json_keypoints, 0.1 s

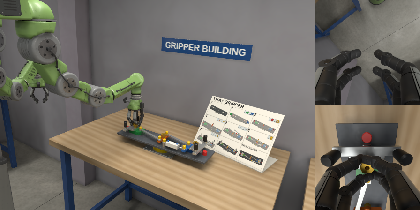R 617 -225 956, 0 0 -100, 100 3 0, 0, tips 18 -12 149, 18 -4 143, -18 13 149, -18 5 142. L 425 401 1011, 0 0 -100, -83 55 0, 23, tips 19 19 146, 18 -19 146, -18 -19 146, -18 18 146. Base. Camera -465 -1075 1534, 80 52 -32, 55 -83 4
{"right": {"points": [617.7, -225.5, 1076.1, 607.2, -225.2, 956.1, 627.2, -224.6, 956.0], "thumb": [18.4, -12.0, 148.5], "index": [18.4, -4.3, 142.8], "middle": [-18.4, 13.0, 148.5], "ring": [-18.4, 5.0, 142.1]}, "left": {"points": [425.0, 401.5, 1131.0, 407.3, 413.3, 1011.0, 442.8, 389.7, 1011.0], "thumb": [18.6, 19.3, 146.2], "index": [18.4, -19.3, 146.4], "middle": [-18.4, -19.4, 146.2], "ring": [-18.4, 18.4, 146.0]}, "base": [0.0, 0.0, 0.000]}

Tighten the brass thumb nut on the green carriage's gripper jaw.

{"right": {"points": [617.4, -225.6, 1074.9, 608.1, -220.8, 955.0, 626.3, -229.1, 954.9], "thumb": [18.6, 7.7, 139.9], "index": [18.4, -15.3, 135.8], "middle": [-18.4, -13.8, 135.6], "ring": [-18.4, 14.4, 136.2]}, "left": {"points": [425.5, 401.7, 1130.7, 407.7, 413.4, 1010.7, 443.2, 389.9, 1010.7], "thumb": [18.6, 19.4, 146.2], "index": [18.4, -19.9, 146.4], "middle": [-18.4, -19.5, 146.1], "ring": [-18.4, 18.5, 145.9]}}
